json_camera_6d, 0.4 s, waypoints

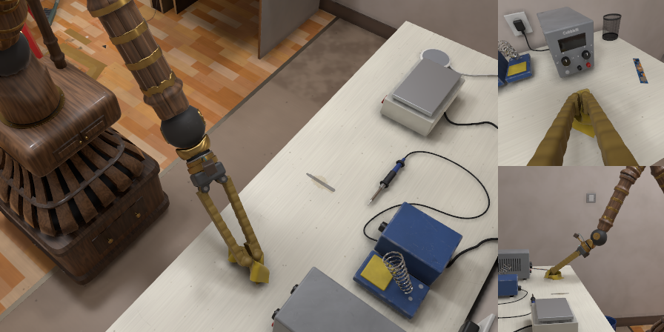R -1 198 1001, 44 89 11, -83 45 -33, 2. Camera 1778, 1 -59 -81
{"arm": {"position": [-0.001, 0.198, 1.001], "rotation": [0.350, -0.054, -0.935, -0.827, 0.452, -0.335], "gripper": 0.002}}

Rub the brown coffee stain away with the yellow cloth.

{"arm": {"position": [-0.001, 0.211, 1.019], "rotation": [0.350, -0.053, -0.935, -0.828, 0.450, -0.335], "gripper": 0.000}}
